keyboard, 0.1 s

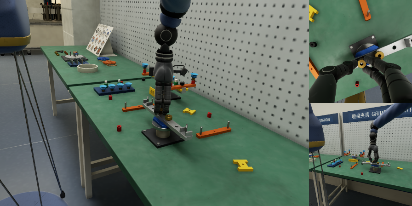R 45 338 782, 1 100 -1, 4 -1 -100, 13, tips 0 -18 176, 15 18 177, -15 16 177. Base. Camera 446, 2 38 92, 100 -6 0

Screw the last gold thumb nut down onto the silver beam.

> d1 e11 x13
